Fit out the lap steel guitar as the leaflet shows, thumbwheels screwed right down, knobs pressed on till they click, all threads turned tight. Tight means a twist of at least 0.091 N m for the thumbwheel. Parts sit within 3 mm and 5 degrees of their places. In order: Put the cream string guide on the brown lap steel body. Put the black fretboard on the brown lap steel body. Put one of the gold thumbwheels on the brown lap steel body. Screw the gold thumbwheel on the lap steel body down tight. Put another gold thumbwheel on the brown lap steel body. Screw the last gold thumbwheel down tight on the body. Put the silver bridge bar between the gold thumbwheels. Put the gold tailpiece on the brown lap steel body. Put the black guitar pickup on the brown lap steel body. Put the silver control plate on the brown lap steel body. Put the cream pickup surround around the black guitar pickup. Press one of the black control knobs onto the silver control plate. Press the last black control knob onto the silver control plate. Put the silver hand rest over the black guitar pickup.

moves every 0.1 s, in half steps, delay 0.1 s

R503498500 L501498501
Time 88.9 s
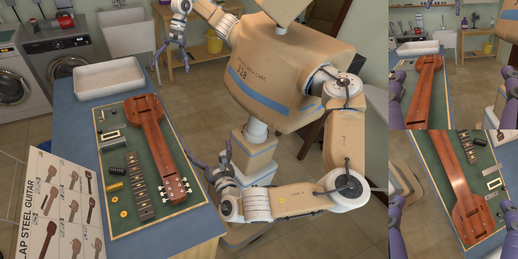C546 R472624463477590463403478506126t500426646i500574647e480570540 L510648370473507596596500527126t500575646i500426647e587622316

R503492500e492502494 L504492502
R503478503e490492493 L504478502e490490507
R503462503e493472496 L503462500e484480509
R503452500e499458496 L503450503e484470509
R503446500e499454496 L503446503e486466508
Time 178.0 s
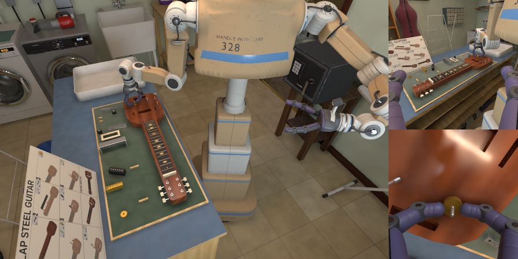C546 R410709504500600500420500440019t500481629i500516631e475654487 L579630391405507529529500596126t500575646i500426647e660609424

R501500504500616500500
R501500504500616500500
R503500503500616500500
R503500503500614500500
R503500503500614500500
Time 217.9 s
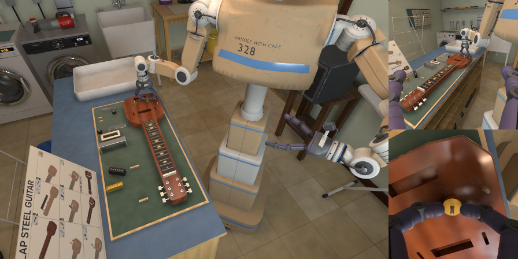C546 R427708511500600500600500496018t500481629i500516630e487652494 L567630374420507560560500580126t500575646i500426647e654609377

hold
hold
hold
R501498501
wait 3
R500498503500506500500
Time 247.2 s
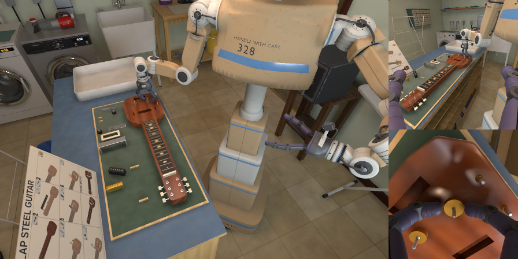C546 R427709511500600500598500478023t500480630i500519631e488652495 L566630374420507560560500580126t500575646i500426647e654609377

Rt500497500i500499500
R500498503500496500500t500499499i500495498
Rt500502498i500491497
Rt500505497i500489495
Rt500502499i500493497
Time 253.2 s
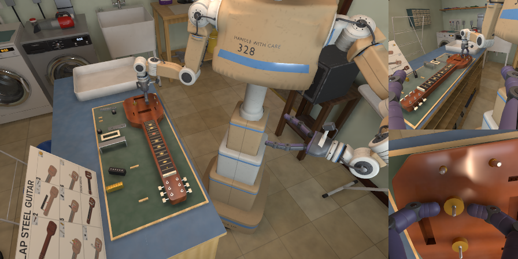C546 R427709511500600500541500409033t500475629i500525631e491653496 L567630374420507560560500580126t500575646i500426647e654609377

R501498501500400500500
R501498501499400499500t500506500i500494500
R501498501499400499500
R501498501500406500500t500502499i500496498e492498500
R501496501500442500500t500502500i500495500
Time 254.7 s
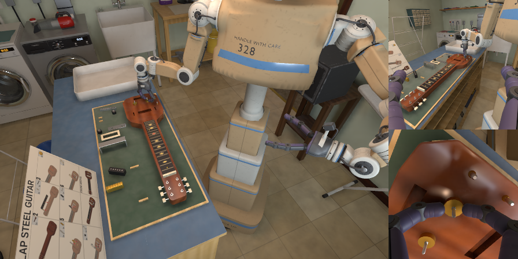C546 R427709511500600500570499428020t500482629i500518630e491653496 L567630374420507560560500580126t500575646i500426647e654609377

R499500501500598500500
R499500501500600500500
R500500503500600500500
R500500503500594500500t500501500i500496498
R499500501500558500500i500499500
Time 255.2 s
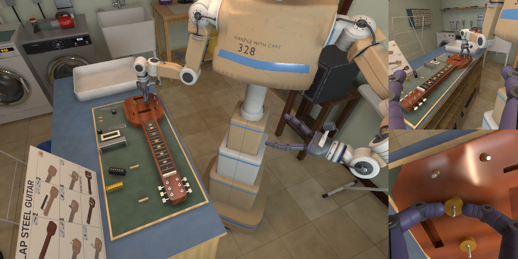C546 R427709511500600500486500401020t500482629i500518630e493653498 L567630374420507560560500580126t500575646i500426647e654609377

R500500503500514500500t500499500i500501500
R500500503500460500500t500497500i500504500
R500500503500418500500t500494500i500506500
R500498503499398501500t500496500
R500496503499392501500t500497500
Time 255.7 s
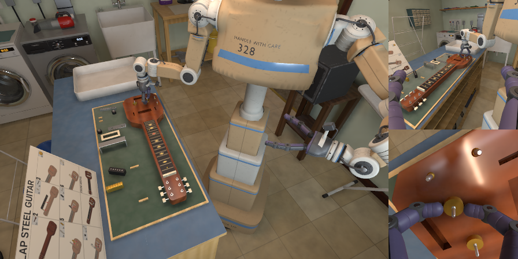C546 R427709511500600500508500400028t500477629i500522630e492653497 L566630374420507560560500580126t500575646i500426647e654609377

R501496501500392500500t500499501
R501498501500396500500t500507501i500494500
R501498501500396500500t500506501i500490500
R501498501500402500500i500495500
R501498501500440500500t500502500i500499500
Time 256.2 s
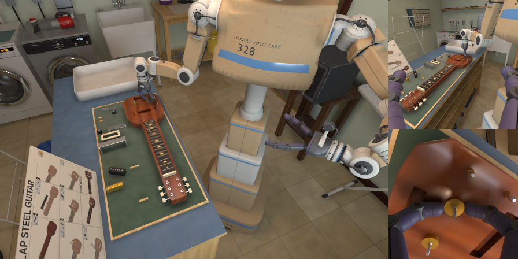C546 R427709511500600500588500452021t500481630i500519631e489653495 L567630374420507560560500580126t500575646i500426647e654609377

R501498501499476499500t500498499i500498499
Rt500500498i500494497
hold
R500498503500504500500t500502499i500493498
R500498503501520501500
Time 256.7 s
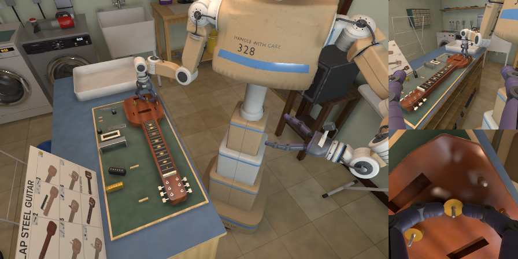C546 R427709511501600499595499469020t500481629i500518630e488652495 L567630374420507560560500580126t500575646i500426647e654609377

R500498503501536501500
R500498503500544500500
R499498501500546500500i500494497
R499498501500546500500i500494497
R499498501500546500500i500495498
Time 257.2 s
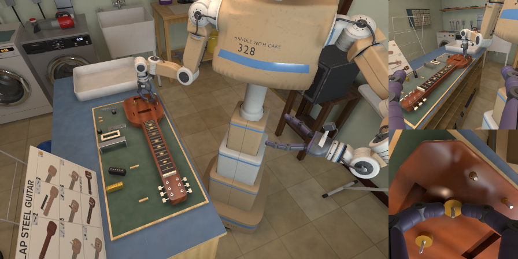C546 R427709511500600500580500440019t500482629i500517630e490653495 L567630374420507560560500580126t500575646i500426647e654609377

R497498503500546500500
R497500503500546500500
R498500504499546501500
R498500504500546503500
R497500503500546500500
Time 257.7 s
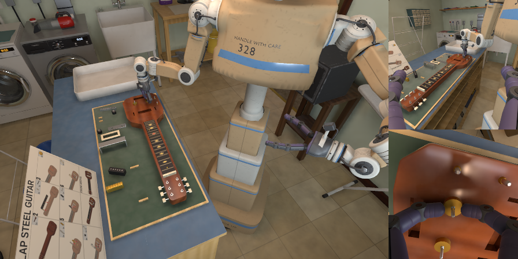C546 R427709511500600499549499413018t500482629i500517630e491653496 L567630374420507560560500580126t500575646i500426647e654609377

R497500503500546500500
R498500504500546500500
R498500504500548500500
R498500504500548500500i500494498
R498500504501546501500t500502499
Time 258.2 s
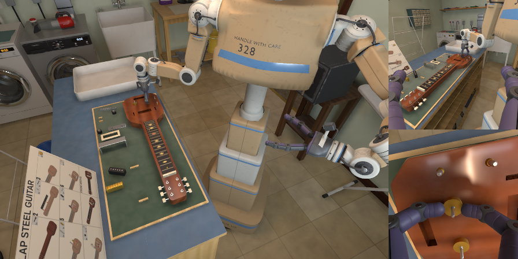C546 R427709511500600499509499400019t500481629i500517630e492653497 L567630374420507560560500580126t500575646i500426647e654609377

R497500503501546501500t500503499i500493497
R498500504500546500500i500491497
R498500504500534500500t500505498i500491496
R498500504500522500500
R498500504500518500500
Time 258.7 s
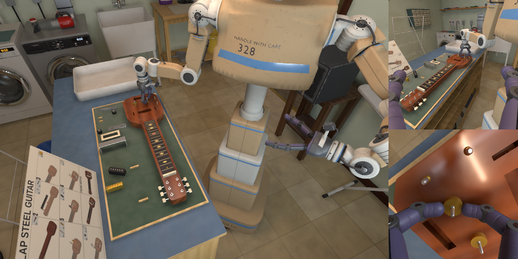C546 R427709511500600500475500403020t500481629i500517630e493653498 L567630374420507560560500580126t500575646i500426647e654609377

R498500504500518500500
R500500506500518500500i500490495
R501500504500516500500
R501500504500516500500t500507497i500488495
R501500504500516500500
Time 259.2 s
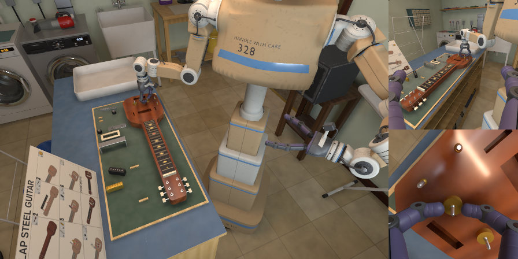C546 R427709511500600500461500408020t500481629i500517630e493653498 L567630374420507560560500580126t500575646i500426647e654609378

R501500504500516500500t500507496i500486494
R501500504500516500500
R500500503500516500500t500508495i500485492
R500500503500520500500
R501500504500530500500
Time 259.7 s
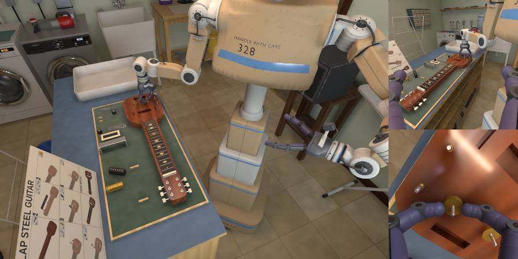C546 R427709511500600500449500414019t500481629i500517630e493653498 L567630374420507560560500580126t500575646i500426647e654609378

R501500504500536500500
R501500504500526500500
hold
hold
R500498503500500500500
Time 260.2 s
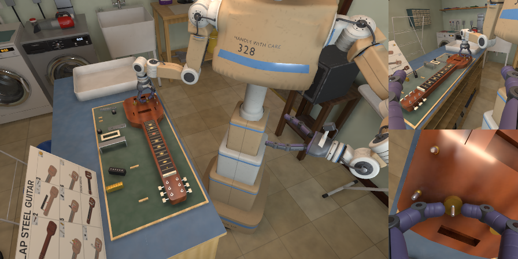C546 R427709511500600500434500425018t500482629i500517630e493653499 L567630374420507560560500580126t500575646i500426647e654609378

hold
hold
hold
R501498501500500500500
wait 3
Ri500486493
Rt500504498i500493497
Rt500499500i500500501
Rt500497500i500502500
Rt500495500i500505500
Rt500494500i500508500
Rt500496501
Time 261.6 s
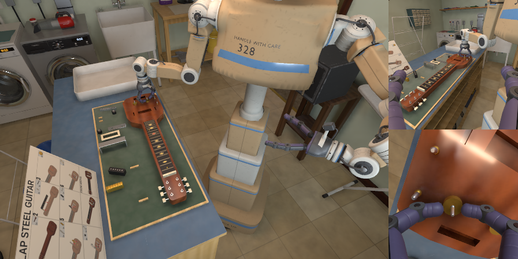C546 R427709511500600500434500425025t500478629i500519630e493653499 L567630374420507560560500580126t500575646i500426647e654609377

Ri500504501
hold
hold
hold
R500486503
R500470503499502501500
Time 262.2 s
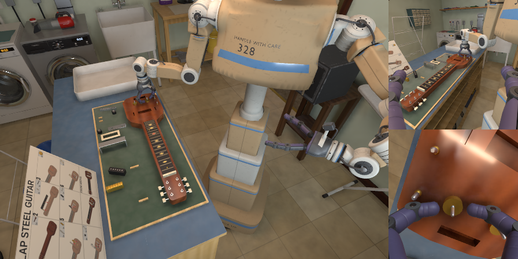C546 R427708511500600500434500425033t500475630i500525631e493653499 L567630374420507560560500580126t500575646i500426647e654609377

R503454503
R501442501
R501438501
R501444501
R501462501
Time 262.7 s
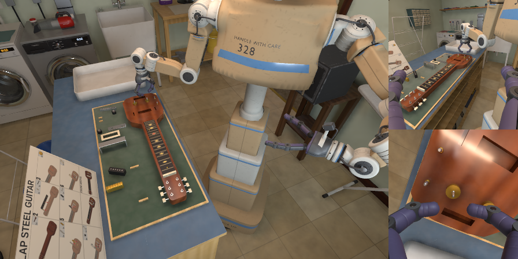C546 R427694511499600500433499426033t500475630i500525631e492653499 L567630374420507560560500580126t500575646i500426647e654609377

R501482501
hold
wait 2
Rt500498503i500502503
Rt500488511i500514511
Rt500473516i500532516
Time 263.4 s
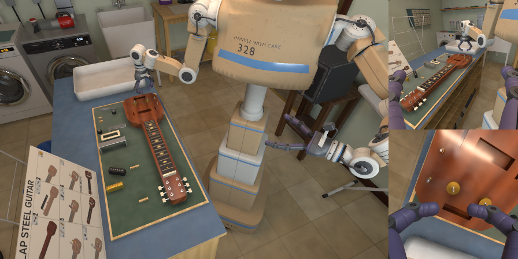C546 R427692511500600500433500426036t500473632i500526633e491653499 L567630374420507560560500580126t500575646i500426647e654609377

Rt500460512i500540512
Rt500464504i500534504
hold
hold
hold
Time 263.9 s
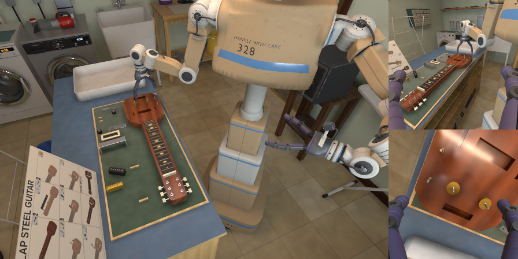C546 R427692511500600500433500426126t500426646i500573646e491653499 L567630374420507560560500580126t500575646i500426647e654609377

Ri500501500
Rt500501500i500499500
R489498500499510499500t500514500i500487500
R469498499495524494500
R458498499492532491500t500511500i500489500
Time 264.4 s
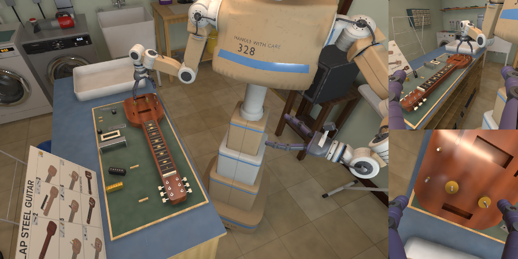C546 R424692511502600498427500431110t500437646i500563647e487652500 L567630374420507560560500580126t500575646i500426647e654609377

R458498499490534493500t500506500i500489500
R460498499490536495500t500505500i500488500
R466498499490534495500t500505500i500488500
R469498499490534495500t500506500i500488500
R469496499490536498500t500507500i500488500
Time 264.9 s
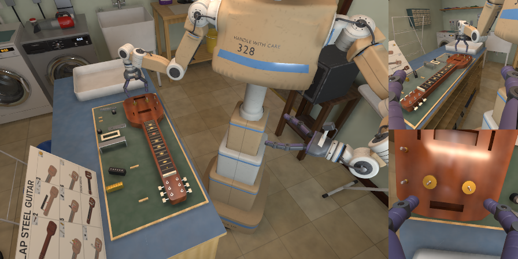C546 R413693510506599488409500458084t500446646i500547647e474647500 L566630374420507560560500580126t500575646i500426647e654609377

R472496499490536498500t500508500i500488500
R472498499490534498500t500508500i500488500
R472498499489534500500t500508500i500488500
R475498499489536500500t500508500i500488500
R475498499489534500500t500510500i500489500
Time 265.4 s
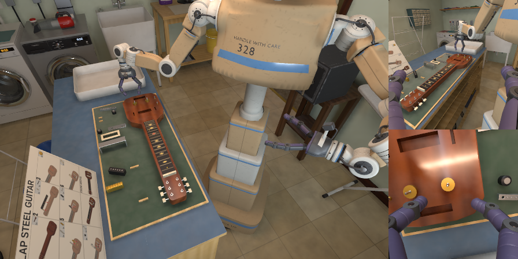C546 R405693509502597476400500490054t500459646i500529647e466643499 L566630374420507560560500580126t500575646i500426647e654609377

R476498501489534500500t500512500i500495500
R475496499489534502500t500512500i500496500
R476496498489536502500t500512500
R477498499489536502500t500504499i500491498
R477498499490534504500t500513495i500477491
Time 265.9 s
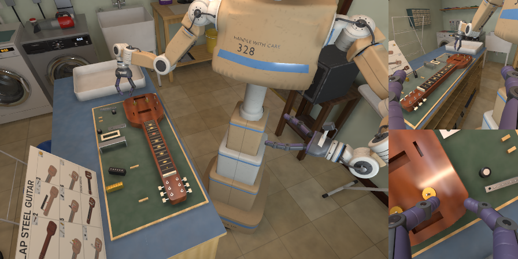C546 R397693508493594466402500522028t500475646i500521646e461639497 L566630374420507560560499580126t500575646i500426647e654609377

R476496498490534504500t500506499i500493498
R476496498490536504500t500500501i500508502
R477498499491536505500
R476498501490536507500
R476498498491534508500
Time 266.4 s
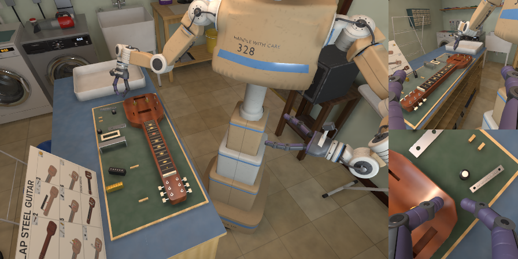C546 R390693507477590462415501553026t500478646i500520646e459637493 L566630374420507560560500580126t500575646i500426647e654609377

R476498498491534508500
R476498498491536508500
R476496498494534508500
R475498496494534508500
R472498496493536510500
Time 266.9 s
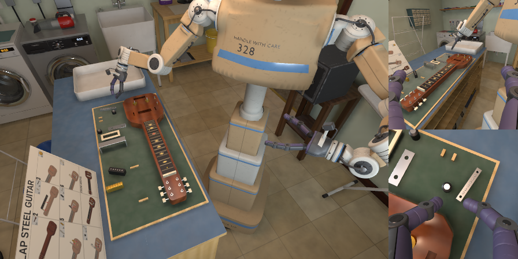C546 R382693506459585466436500577027t500478646i500521646e457635486 L566630374420507560560500580126t500575646i500426647e654609378

R472498496494536511500
R472498496497536511500
R470500495497534511500
R468504495495534510500
R466510496497534511500
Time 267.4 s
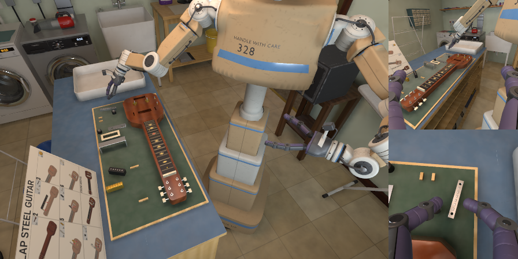C546 R373694505442578477464500593027t500478646i500521646e454628476 L566630374420507560560499580126t500575646i500426647e654609378

R466518496500534511500
R472530496500528508500
R483542497
R494536500
hold
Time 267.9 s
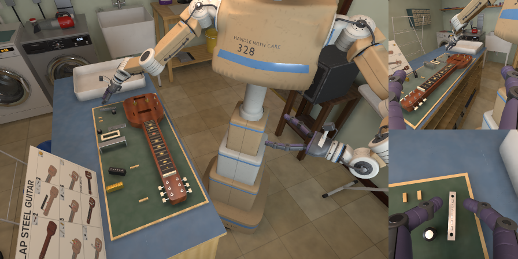C546 R366703504435575488481500598027t500478646i500521646e452626476 L566630374420507560560499580126t500575646i500426647e654609378

R503500503
hold
hold
R504510502
R506532500
R506542500
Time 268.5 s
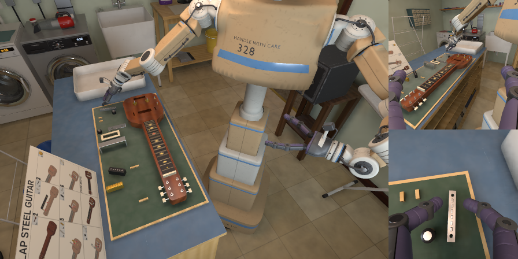C546 R366706504435575488481499598027t500478646i500521646e452627479 L566630374420507560560500580126t500575646i500426647e654609378

R504542502
R504534502e510520534
R504526502e510518529
R506514500e506512519
R503502500e503504509
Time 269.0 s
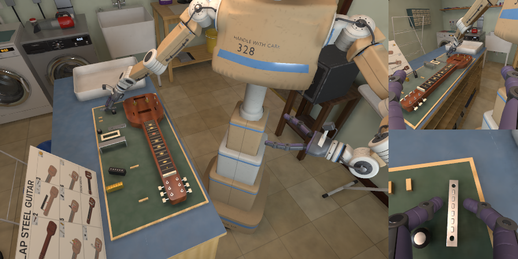C546 R367716504435575488481500598027t500478646i500521646e454632487 L566630374420507560560500580126t500575646i500426647e654609378

R503498500e501502501
Re499500499
Rt500504500i500496500
hold
Rt500504500i500496500
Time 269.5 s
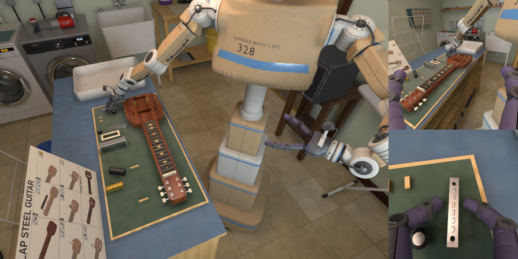C546 R367716504435575488481499598024t500480646i500520646e454632487 L566630374420507560560500580126t500575646i500426647e654609378

Rt500504500i500496500
Rt500504500i500496500
Rt500504500i500496500
Rt500504500i500496500
Rt500504500i500496500
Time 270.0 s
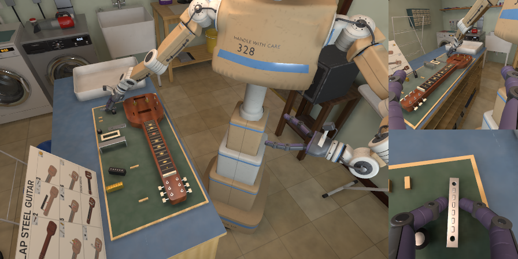C546 R367716504435575488481499598012t500486646i500515647e454632487 L566630374420507560560499580126t500575646i500426647e654609378

Rt500506497i500490496
Rt500518491i500473486
Rt500528483i500459472
Rt500529481i500458469
Rt500530481i500458469
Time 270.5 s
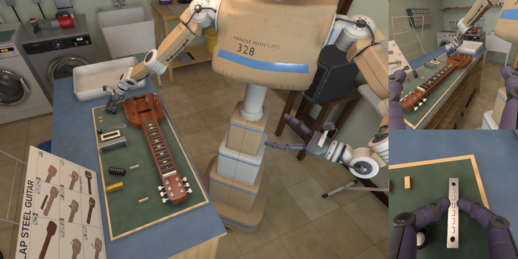C546 R367716504435575488481499598007t500489645i500512646e454632487 L566630374420507560560500580126t500575646i500426647e654609378

Rt500529482
hold
Ri500457469
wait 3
R504492502
hold
hold
